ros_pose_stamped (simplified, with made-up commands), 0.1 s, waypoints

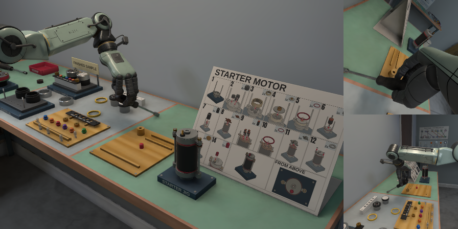R 475 413 113, -4 -4 -100, 72 -69 0, 24, tips 19 34 148, 31 77 150, 8 77 149, -14 50 72. Base. Camera 764 -689 580, -10 90 -42, 99 11 -1
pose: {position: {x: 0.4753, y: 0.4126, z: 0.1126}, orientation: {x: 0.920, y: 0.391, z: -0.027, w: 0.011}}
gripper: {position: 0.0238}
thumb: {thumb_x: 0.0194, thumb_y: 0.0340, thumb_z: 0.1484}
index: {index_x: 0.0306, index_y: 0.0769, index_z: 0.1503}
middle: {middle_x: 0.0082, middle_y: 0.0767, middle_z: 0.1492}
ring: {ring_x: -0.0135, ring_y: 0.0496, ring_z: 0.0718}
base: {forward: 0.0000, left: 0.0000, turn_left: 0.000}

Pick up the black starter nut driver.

pose: {position: {x: 0.4882, y: 0.4255, z: 0.1349}, orientation: {x: 0.922, y: 0.386, z: 0.001, w: 0.001}}
gripper: {position: 0.0090}
thumb: {thumb_x: 0.0196, thumb_y: 0.0395, thumb_z: 0.1471}
index: {index_x: 0.0301, index_y: 0.0729, index_z: 0.1492}
middle: {middle_x: 0.0081, middle_y: 0.0752, middle_z: 0.1488}
ring: {ring_x: -0.0135, ring_y: 0.0496, ring_z: 0.0717}
